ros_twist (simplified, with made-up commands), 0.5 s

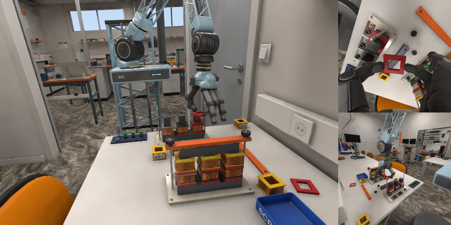R 526 319 162, 6 -7 -100, 85 53 1, 47, tips 0 -37 160, 30 95 176, 0 33 161, -30 96 176. Camera 1231 133 430, -94 7 -34, 9 99 -6

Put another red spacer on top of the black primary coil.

twist: {linear: {x: -0.118, y: -0.126, z: -0.013}, angular: {x: 0.00, y: 0.00, z: -0.94}}
gripper: {position: 0.032}
thumb: {thumb_x: 0.000, thumb_y: 0.000, thumb_z: 0.000}
index: {index_x: 0.000, index_y: 0.000, index_z: 0.000}
middle: {middle_x: 0.000, middle_y: 0.000, middle_z: 0.000}
ring: {ring_x: 0.000, ring_y: 0.000, ring_z: 0.000}
